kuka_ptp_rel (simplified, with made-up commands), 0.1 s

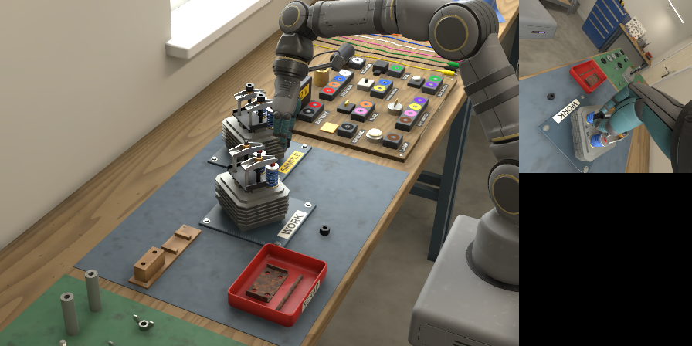R joints 28 34 17 76 25 84 -114, 492 -28 159, 0 0 -100, -10 99 0, 5, tips 13 26 104, 13 50 105, 5 38 53. Torso joints 498. Base. Camera 9 1082 887, 36 -75 -55, -90 -44 2

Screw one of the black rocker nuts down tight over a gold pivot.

PTP_REL {A1 -2.23, A2 4.39, A3 -0.02, A4 -8.01, A5 -0.73, A6 2.51, A7 2.65}
GRIP(0.0)
